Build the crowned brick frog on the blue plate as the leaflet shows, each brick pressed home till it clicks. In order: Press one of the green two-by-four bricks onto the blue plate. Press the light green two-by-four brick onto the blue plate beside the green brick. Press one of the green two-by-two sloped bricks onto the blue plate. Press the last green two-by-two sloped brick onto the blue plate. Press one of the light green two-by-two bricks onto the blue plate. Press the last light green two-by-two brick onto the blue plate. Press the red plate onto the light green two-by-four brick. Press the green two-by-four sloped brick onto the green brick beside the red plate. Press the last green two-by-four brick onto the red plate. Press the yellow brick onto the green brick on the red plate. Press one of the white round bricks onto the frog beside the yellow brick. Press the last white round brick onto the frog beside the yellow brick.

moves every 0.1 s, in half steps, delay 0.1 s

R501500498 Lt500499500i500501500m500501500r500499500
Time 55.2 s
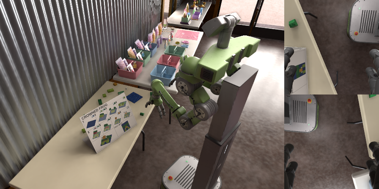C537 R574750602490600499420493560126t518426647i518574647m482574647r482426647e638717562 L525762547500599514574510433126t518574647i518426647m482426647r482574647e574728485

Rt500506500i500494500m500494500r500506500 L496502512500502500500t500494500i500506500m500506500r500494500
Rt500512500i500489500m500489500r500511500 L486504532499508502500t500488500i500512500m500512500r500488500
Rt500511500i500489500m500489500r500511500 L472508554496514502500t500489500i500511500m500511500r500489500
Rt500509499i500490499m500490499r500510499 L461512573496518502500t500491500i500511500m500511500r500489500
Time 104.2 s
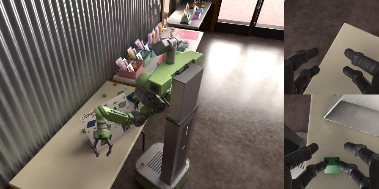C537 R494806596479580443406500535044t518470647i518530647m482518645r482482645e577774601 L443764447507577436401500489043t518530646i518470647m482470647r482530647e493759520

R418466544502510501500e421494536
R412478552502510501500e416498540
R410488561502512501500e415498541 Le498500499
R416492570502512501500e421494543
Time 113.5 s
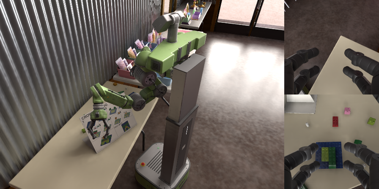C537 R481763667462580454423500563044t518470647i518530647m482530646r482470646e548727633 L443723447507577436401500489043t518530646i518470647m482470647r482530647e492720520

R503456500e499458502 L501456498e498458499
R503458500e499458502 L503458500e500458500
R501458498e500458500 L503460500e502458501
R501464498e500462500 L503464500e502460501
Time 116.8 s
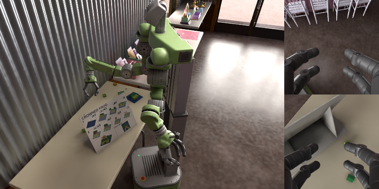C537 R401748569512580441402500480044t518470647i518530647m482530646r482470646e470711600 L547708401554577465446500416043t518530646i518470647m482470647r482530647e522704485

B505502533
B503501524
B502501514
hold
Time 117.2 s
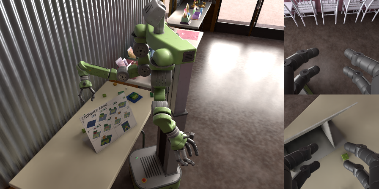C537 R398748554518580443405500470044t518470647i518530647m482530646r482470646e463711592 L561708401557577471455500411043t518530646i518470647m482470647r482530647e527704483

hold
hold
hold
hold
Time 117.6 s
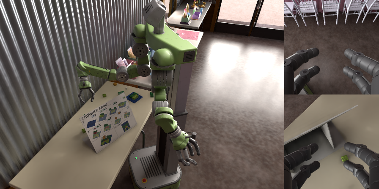C537 R398748553518580443405500469044t518470647i518530647m482530646r482470646e462711591 L562708402557577471456500410043t518530646i518470647m482470647r482530647e528704483

hold
R494518511502506501500
R485538524502512501500
R478556536504520501500
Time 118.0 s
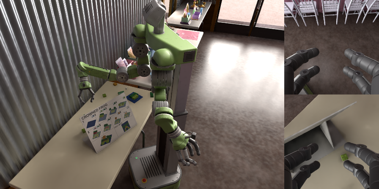C537 R397751554516580443404500472044t518470647i518530647m482530646r482470646e463712591 L562708402557577471455500410043t518530646i518470647m482470647r482530647e528704483

R472570544506524502500
R468580551506526502500
R466584552506528502500
R465584551506530502500
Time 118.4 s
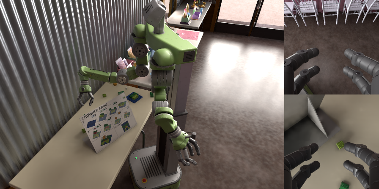C537 R389768565505583444400500492044t518470647i518530647m482530646r482470646e463721594 L562708402557577471456500410043t518530646i518470647m482470647r482530647e528704483

R466582549509528502500
R470576547509526502500
R472570544506524502500
R476562539506522502500
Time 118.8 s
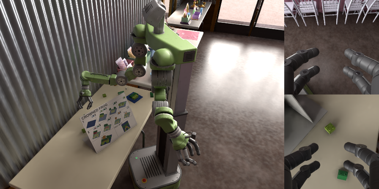C537 R382783574496585447400501508044t518470647i518530647m482530646r482470646e461724596 L562708402557577471456500410043t518530646i518470647m482470647r482530647e528704483

R477556535506520502500
R480548530504518501500
R484540525504516501500
R487532520504512501500
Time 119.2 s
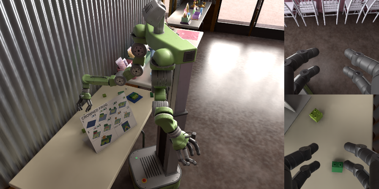C537 R377795581489586451402500522044t518470647i518530647m482530646r482470646e459725598 L562708402557577471456500410043t518530646i518470647m482470647r482530647e528704483

R491526516503510500500
R493518512
R496512509502504501500
hold
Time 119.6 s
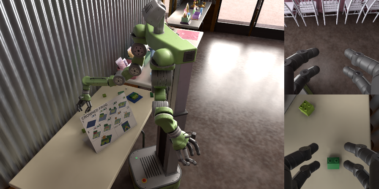C537 R375801584486587453404500528044t518470647i518530647m482530646r482470646e456725599 L562708402557577471456500410043t518530646i518470647m482470647r482530647e528704483

R502502501
hold
hold
R502514501
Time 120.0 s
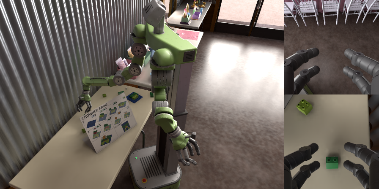C537 R375801585486587454404500528044t518470647i518530647m482530646r482470646e456725599 L562708402557577471456500410043t518530646i518470647m482470647r482530647e528704483

R502532501
R502538501
R502534501
R502526501
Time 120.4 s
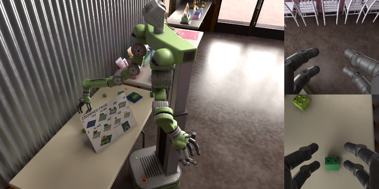C537 R374808585486587453404500528044t518470647i518530647m482530646r482470646e454725600 L562708402557577471456500410043t518530646i518470647m482470647r482530647e528704483

R502518501
hold
R502500501
hold
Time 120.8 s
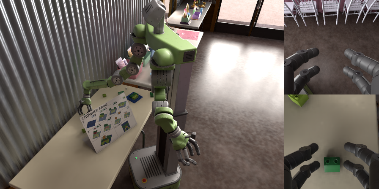C537 R374811585486587453404500528044t518470647i518530647m482530646r482470646e453725600 L562708402557577471456500410043t518530646i518470647m482470647r482530647e528704483

hold
Rm500492500r500509500
Rm500488499r500512499
Rm500484496r500516496
Rm500484495r500516495
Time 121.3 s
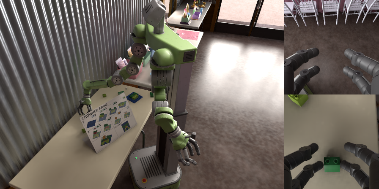C537 R375811585486587454404500528044t518470647i518530647m482519645r482481645e453725600 L562708402557577471456500410043t518530646i518470647m482470647r482530647e528704483

Rm500485494r500515494
Rm500485494r500515494
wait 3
R506476505500496500500
R513454510500492500500
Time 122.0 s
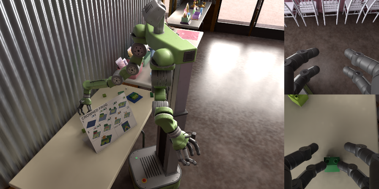C537 R375811585486587454404500528044t518470647i518530647m482517645r482482645e453725600 L562708402557577471456500410043t518530646i518470647m482470647r482530647e528704483

R529446519500480500500
R543450527501468498500
R548458533503462500500
R548468536503460500500
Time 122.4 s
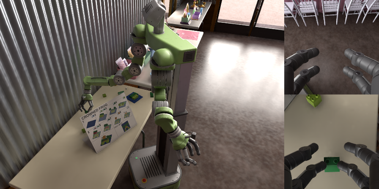C537 R381800589494588453401499512044t518470647i518530647m482517645r482482645e458725601 L562708402557577471456500410043t518530646i518470647m482470647r482530647e528704483

R550476537501460498500
R550480540501460498500e503498512
R553486542501460498500e504500511
R554486545501458498500e504500511
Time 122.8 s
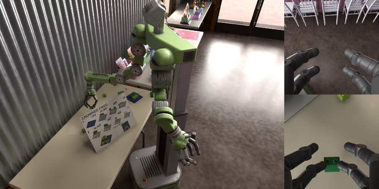C537 R391795596505589454401499487044t518470647i518530647m482517645r482482645e459725603 L562708402557577471456500410043t518530646i518470647m482470647r482530647e528704483

R555488546500458497500
R557492547498460499500
R559494548498460499500
R559494551500460497500
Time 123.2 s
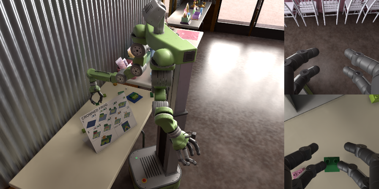C537 R404793607520589458411499455044t518470647i518530647m482517645r482482645e462725606 L562708402557577471456500410043t518530646i518470647m482470647r482530647e528704483

R558496553498460496500
R560498554498460496500
R558500553500460497500e510494507
R559500551500460497500
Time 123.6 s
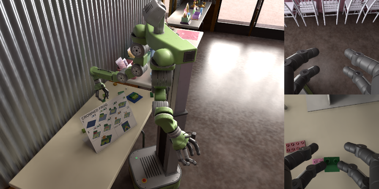C537 R416792619533588465427500431044t518470647i518530647m482517645r482482645e464724608 L562708402557577471456500410043t518530646i518470647m482470647r482530647e528704483

R559498548500460497500
R557498547498462499500
R555496546500462497500
R557496544501460498500
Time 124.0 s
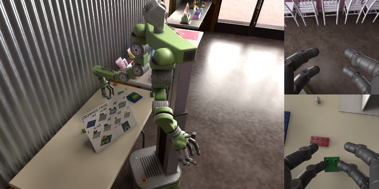C537 R427792628541587473447499415044t518470647i518530647m482517645r482482645e468724608 L562708402557577471456500410043t518530646i518470647m482470647r482530647e528704483

R555498540501460498500
R555498540501462498500
R553496539501462498500
R554496538500460500500
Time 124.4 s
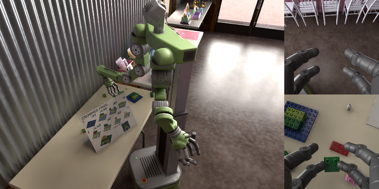C537 R439791638548587487473500404044t518470647i518530647m482517645r482482645e474728606 L562708402557577471456500410043t518530646i518470647m482470647r482530647e528704483

R554496538500460500500
R553496536501460498500
R551496535501460498500
R551496535500462500500
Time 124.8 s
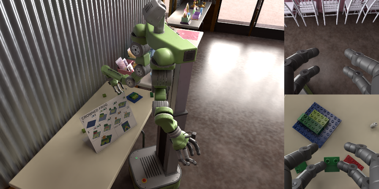C537 R450791647549587501502500400044t518470647i518530647m482517645r482482645e482733601 L562708402557577471456500410043t518530646i518470647m482470647r482530647e528704483

R551494535499462502500
R549492531500460503500
R539496521500460503500
R528502509499462504500
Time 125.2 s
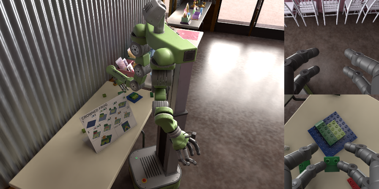C537 R462789655545588516534500406044t518470647i518530647m482517645r482482645e493739594 L562708402557577471456500410043t518530646i518470647m482470647r482530647e528704483

R520512500499464502500
R515518496500466500500
R512520494501468498500
R512520494501470498500
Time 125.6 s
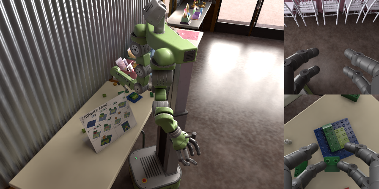C537 R466792655538588526557500418044t518470647i518530647m482517645r482482645e501739588 L562708402557577471456500410043t518530646i518470647m482470647r482530647e528704483

R509520494501474498500
R511520496501478498500
R510518497501480498500
R507518498502484501500
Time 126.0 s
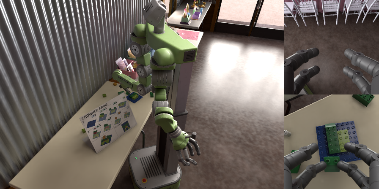C537 R467796654535588533570500428044t518470647i518530647m482517645r482482645e505739584 L562708402557577471456500410043t518530646i518470647m482470647r482530647e528704483

R504518498502486501500
R505518496500490500500
R504518498500494500500
R503514500500496500500
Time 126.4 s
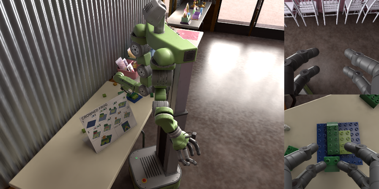C537 R469800654531588537577500436044t518470647i518530647m482517645r482482645e508739582 L562708402557577471456500410043t518530646i518470647m482470647r482530647e528704483

R502508501
hold
hold
R500500500
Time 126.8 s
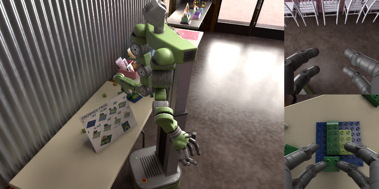C537 R469802654530588538578500437044t518470647i518530647m482517645r482482645e508739581 L562708402557577471456500410043t518530646i518470647m482470647r482530647e528704483

R500502500
R503516500500502500500
R507528500
R507526500500502500500
R504520501
